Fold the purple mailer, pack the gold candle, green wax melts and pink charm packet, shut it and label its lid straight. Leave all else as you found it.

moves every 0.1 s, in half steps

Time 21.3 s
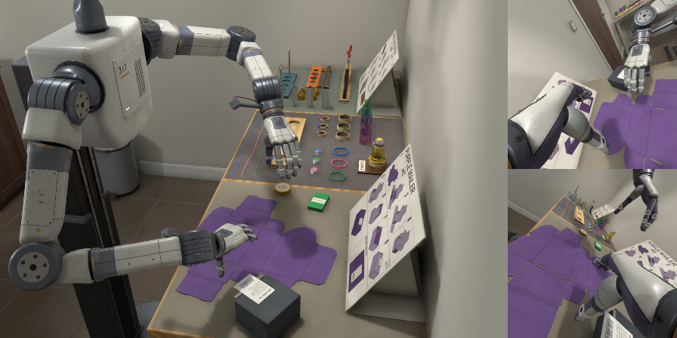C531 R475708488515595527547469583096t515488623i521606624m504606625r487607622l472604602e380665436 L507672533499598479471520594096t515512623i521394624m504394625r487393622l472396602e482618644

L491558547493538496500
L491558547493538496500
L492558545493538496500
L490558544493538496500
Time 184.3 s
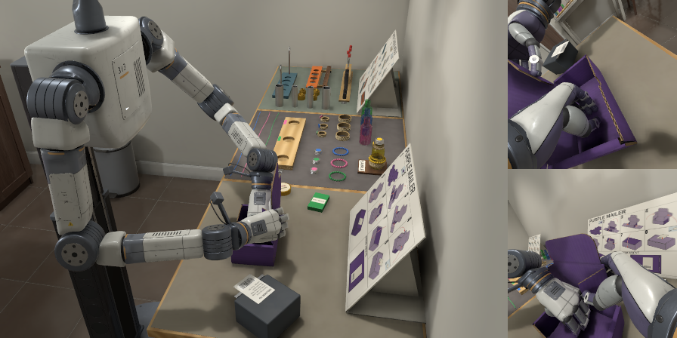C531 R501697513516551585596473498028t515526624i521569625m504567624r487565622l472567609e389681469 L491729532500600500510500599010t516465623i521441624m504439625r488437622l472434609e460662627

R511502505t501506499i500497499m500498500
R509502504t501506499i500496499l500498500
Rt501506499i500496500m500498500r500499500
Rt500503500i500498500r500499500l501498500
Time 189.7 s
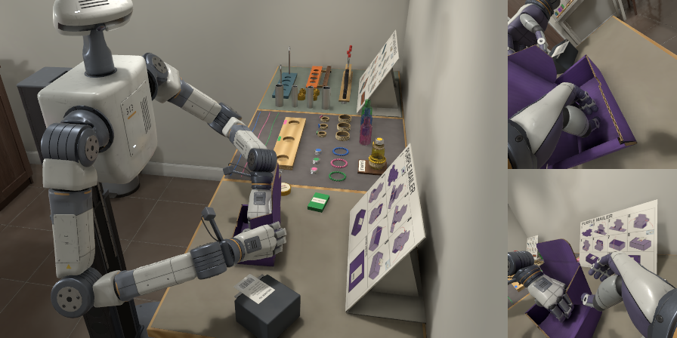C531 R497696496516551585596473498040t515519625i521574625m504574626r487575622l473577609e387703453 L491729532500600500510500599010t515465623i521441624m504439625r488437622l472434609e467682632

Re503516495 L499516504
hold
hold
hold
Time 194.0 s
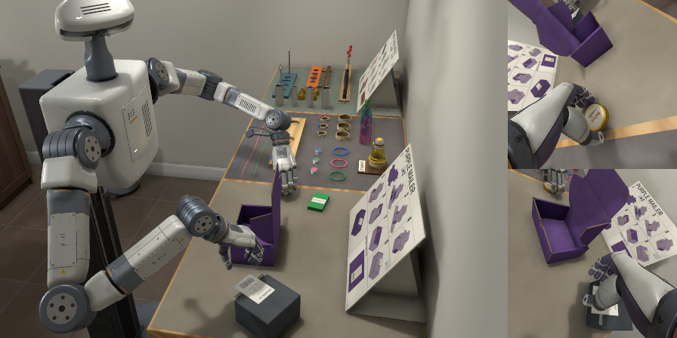C531 R480705478500600500586500551040t515519625i521574625m504574626r487575622l473577609e394686425 L513728593508600501498499600060t515490624i521415626m504415625r487414622l473411609e450663666

L500510500t500490500i500511500m500512500r500512499l500512500
Lt500498500i500501500m500500499r500505500l500506500
Lt501492500i500502500m500500499
Lt501487498i500503499
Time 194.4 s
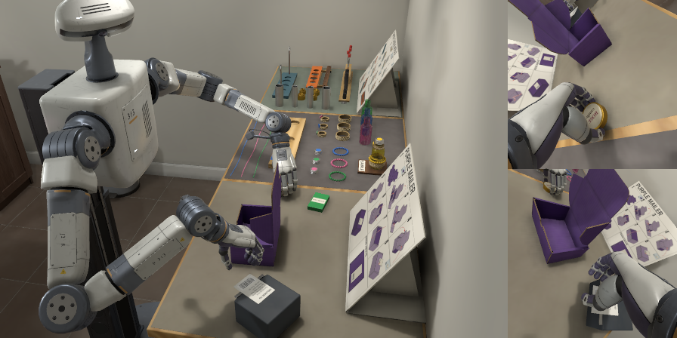C531 R480705478500600500586500551040t515519625i521574625m504574626r487575622l473577609e394686425 L513729593508600501498499600055t515488624i521419626m504417625r487422622l473420609e450663666

Lt501488499m500502500
Lt501488499i500508500m500506500r500502500l500502500
L500500500i500509500m500507500
L499496502
L494476501t500488498r500501500
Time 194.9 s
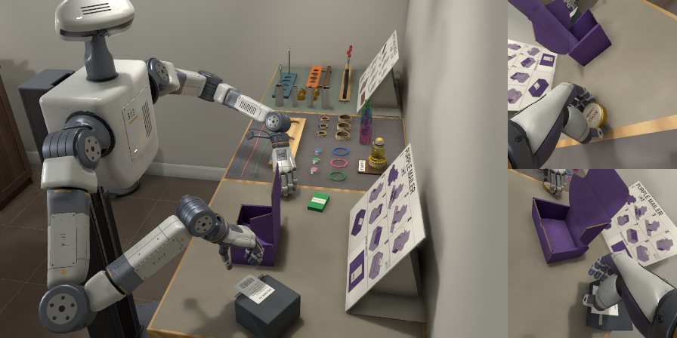C531 R480706478500600500586500551040t515519625i521574625m504574626r487575622l473577609e394686425 L513728593508600501498499600053t515486624i521419626m504418625r487424622l473422609e450663666

L490450501
L481436499500498500500
L468434493499494502500
L448440480498486506500
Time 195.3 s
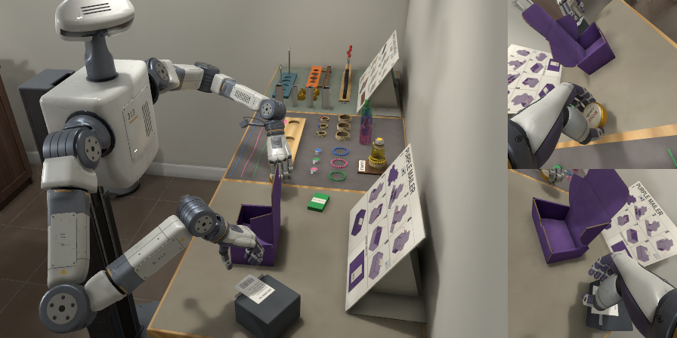C531 R480706478500600500586500551040t515519625i521574625m504574626r487575622l473577609e394686425 L508715592508600501495499600052t515486624i521419626m504418626r487424622l473422609e448656670

L431450466499480509500
L423460453499478509500
L427466444498482506500
L437474429499490504500
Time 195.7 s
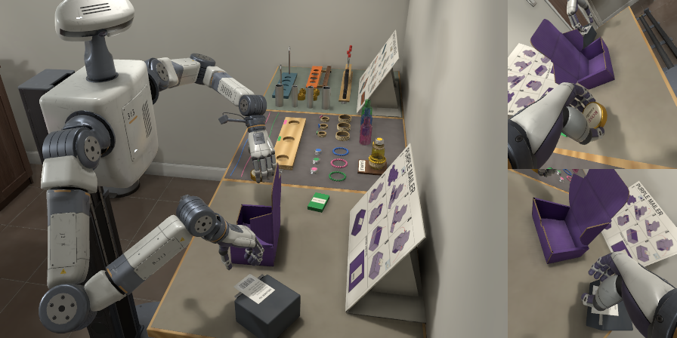C531 R480705478500600500586500551040t515519625i521574625m504574626r487575622l473577609e394686425 L492707582503600501481499598052t515486624i521419626m504418626r487424622l473422609e444650674

L450482416499498502500
L467490406498508499500
L480496400499514497500e560578434
L484498398501518496500
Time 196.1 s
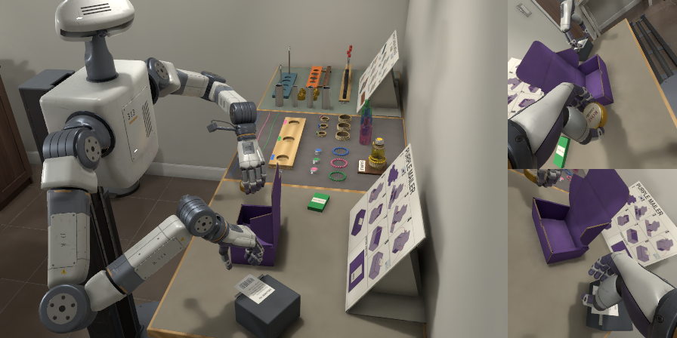C531 R480706479500600500586500551040t515519625i521574625m504574626r487575622l473577609e394686425 L485705562504600501487500599052t515486624i521419626m504418626r487424622l473422609e453663664

L485500396501520496500
L487500397501520496500
L490502400499518494500
L499510411501512496500
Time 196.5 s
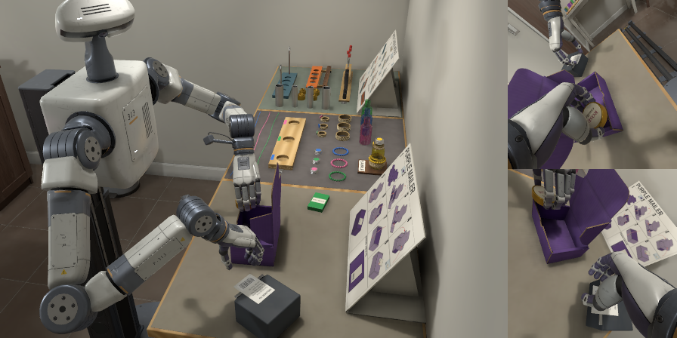C531 R480705478500600500586500551040t515519625i521574625m504574626r487575622l473577609e394686425 L483706541507600500501500600052t515486624i521419626m504418626r487424622l473422609e465676645

L512520424499508497500
L523530441
L527540456
L522552474
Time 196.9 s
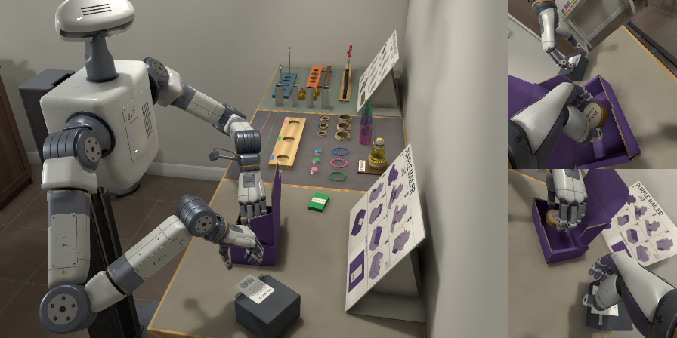C531 R480706478500600500586500551040t515519625i521574625m504574626r487575622l473577609e394686425 L487713529508600500503499600052t515486624i521419626m504418626r487424622l473422609e470682631

L513562487
L508564496
L507558497
L506542499
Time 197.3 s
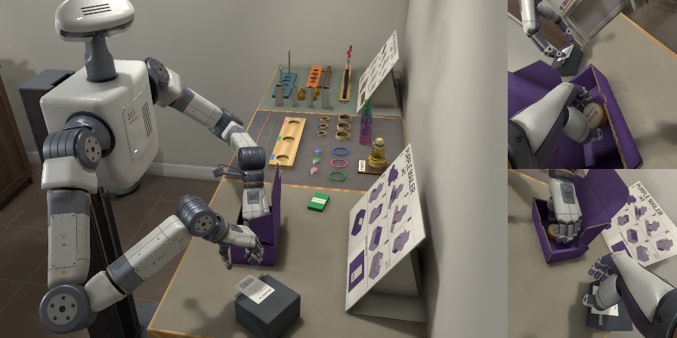C531 R480705478500600500586500551040t515519625i521574625m504574626r487575622l473577609e394686425 L489725527508600500503500600052t515486624i521419626m504418626r487424622l473422609e467686630

L500528500
L498514499
L500504500501500498500
hold
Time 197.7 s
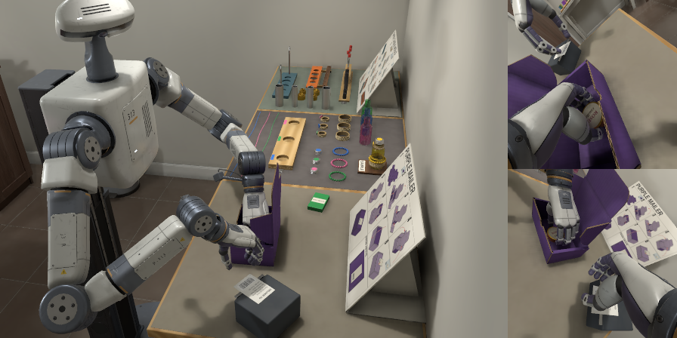C531 R480705478500600500586500551040t515519625i521574625m504574626r487575622l473577609e394686425 L489728527508600500503499600052t515486624i521419626m504418626r487424622l473422609e466687629

hold
Lt501490499i499506499m501504499
Lt500497500i500502500m500501500
Lt500501500i500499500m500499500r500499500l500499500
Lt500503500i500497500m500497500r500496500l500496500
Lt500505500i500495500m500495500r500494500l500495500
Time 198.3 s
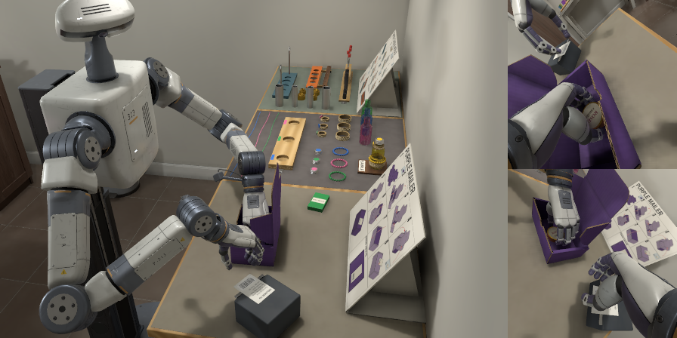C531 R480706478500600500586500551040t515519625i521574625m504574626r487575622l473577609e394686425 L489728527509600500503499600056t515488624i521417626m504416626r487423622l473420609e466687629

Lt500518500i500484500m500484500r500483500l500483497
Lt501521500i500478499m500479500r500474500l499478493
Lt500519498r500477499
hold
